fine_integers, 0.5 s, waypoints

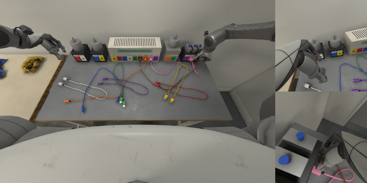R 688 -473 853, 27 32 -91, -3 -94 -34, 0, tips 18 39 121, 19 63 122, 7 49 67, -11 47 60. L 527 397 1048, 9 -33 -94, -96 -26 0, 13, tips 16 -30 122, 18 -72 123, 7 -47 80, -11 -43 71. Base. Head 0 62. Camera 114 2 1391, 47 0 -88, 0 -100 0
68829,-47312,85348,-27789,1099,-3678,41,1794,3913,12056,1899,6275,12191,712,4873,6742,-1068,4684,6021,52699,39716,104790,23045,-17616,4100,1348,1625,-2984,12237,1768,-7185,12313,711,-4718,7993,-1089,-4345,7086,0,0,0,-10,10810

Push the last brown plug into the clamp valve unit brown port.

68757,-47336,85485,-27765,1071,-3635,0,2094,6913,10556,2471,3553,10381,713,4836,6774,-1066,4615,6054,52923,39595,104733,23044,-17612,4075,1384,1650,-2956,12177,1735,-7173,12310,709,-4726,8010,-1087,-4344,7095,57,-7,12,-17,10806
